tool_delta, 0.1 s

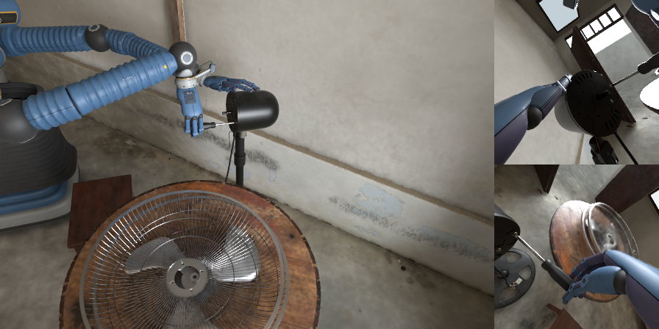R -146 763 888, -13 97 21, 33 24 -91, 20, tips 13 27 144, 24 63 143, 6 63 144, -10 47 135. L -19 812 1051, 53 68 -51, -70 69 19, 22, tips 59 -121 83, 24 -157 116, -19 -160 122, -26 -149 121. Camera 1616, 3 73 68, 100 -5 0

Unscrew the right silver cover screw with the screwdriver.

R508500503491501498485t504526497i497479492m499488494r501500500 L517527523485507489485t503501500i506528519m498521514r510518512
